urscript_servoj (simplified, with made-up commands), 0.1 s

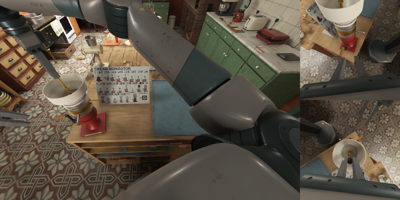R joints 106 -3 -91 58 -76 96 132, 670 103 1296, 0 0 -100, 94 34 0, 19. L joints 102 56 -114 88 -55 61 114, 649 317 1131, 4 -50 -86, -100 -8 0, 36. Torso joints 881. Base. Head -32 50. Camera 123 -37 1601, 54 -34 -77, -53 -85 0
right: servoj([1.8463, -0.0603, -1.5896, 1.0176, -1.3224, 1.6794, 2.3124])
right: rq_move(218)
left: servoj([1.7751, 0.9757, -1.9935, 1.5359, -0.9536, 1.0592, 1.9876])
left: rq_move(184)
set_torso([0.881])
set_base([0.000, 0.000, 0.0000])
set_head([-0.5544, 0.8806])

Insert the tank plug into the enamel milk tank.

right: servoj([1.8467, -0.0524, -1.5892, 1.0304, -1.3217, 1.6784, 2.3176])
right: rq_move(255)
set_base([0.000, 0.000, 0.0001])
set_head([-0.5527, 0.8801])
